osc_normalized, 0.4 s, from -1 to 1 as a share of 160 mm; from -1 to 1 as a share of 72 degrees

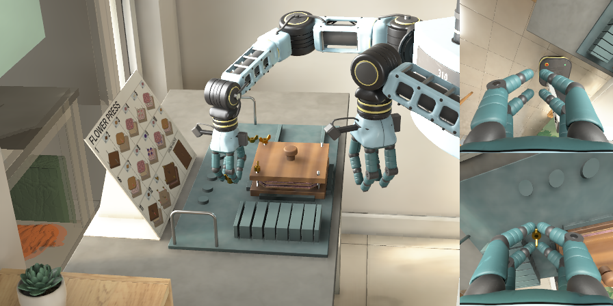R 536 -231 89, -2 2 -100, -63 -77 0, 1, tips 19 -8 130, 19 8 131, -19 8 131, -19 -8 131. L 392 261 316, 0 0 -100, 0 -100 0, 8, tips 19 12 131, 19 -12 131, -19 -12 131, -19 12 131. Base. Camera 931 1372 1028, -21 -86 -47, -96 27 -5

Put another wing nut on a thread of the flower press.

[0.008, -0.001, 0.149, 0.000, 0.000, 0.000, 1.00, 0.000, 0.000, 0.000, 0.000, 0.000, 0.000, 0.000, 0.000, 0.000, 0.000, 0.000, 0.000, 0.000, 0.000, 0.000, 0.000, 0.000, 0.000, 0.86, 0.000, 0.000, 0.000, 0.000, 0.000, 0.000, 0.000, 0.000, 0.000, 0.000, 0.000, 0.000, 0.000, 0.000, 0.000]
